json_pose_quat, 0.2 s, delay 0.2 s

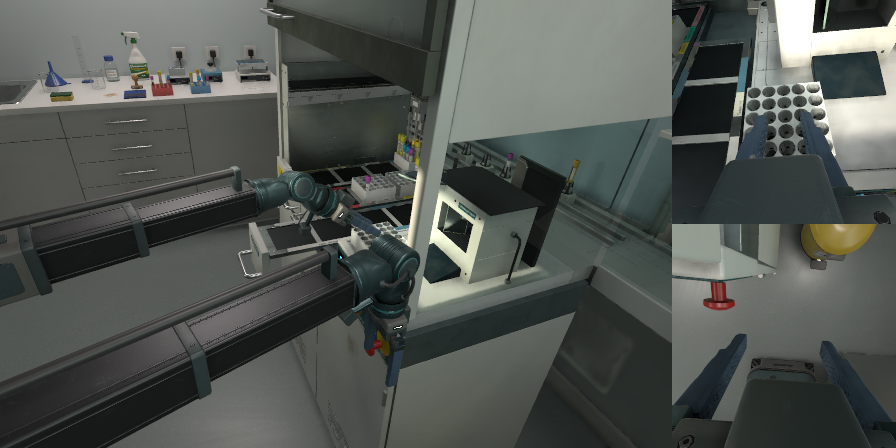R 816 43 896, 0 0 -100, 0 -100 0, 80. L 939 346 992, 80 1 -60, 2 -100 0, 35. Camera 516 -413 1525, 34 78 -52, 93 -38 4
{"right": {"position": [0.816, 0.043, 0.896], "rotation": [0.001, 1.000, 0.000, -0.001], "gripper": 0.080}, "left": {"position": [0.939, 0.346, 0.992], "rotation": [0.003, -0.893, -0.008, -0.449], "gripper": 0.035}}

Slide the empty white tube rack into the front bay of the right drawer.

{"right": {"rotation": [0.000, 1.000, 0.000, -0.001]}, "left": {"position": [0.958, 0.345, 0.981], "rotation": [0.004, -0.906, -0.007, -0.423]}}
